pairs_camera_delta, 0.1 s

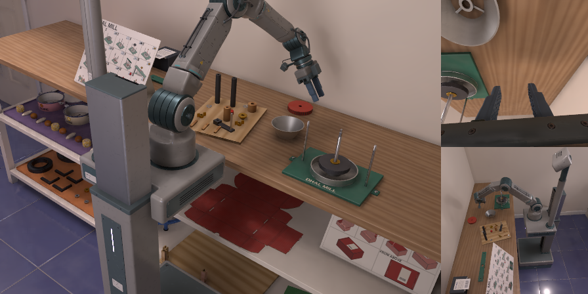R 360 -189 1770, 43 88 20, 54 -42 73, 42. Base. Camera 929, 4 -84 -53

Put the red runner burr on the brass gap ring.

position x=-5 y=-9 z=+53 rotation rx=+0.2 ry=-3.4 rz=-2.2 grip=+39 | base forward=+0 left=+0 turn_left=+0.0
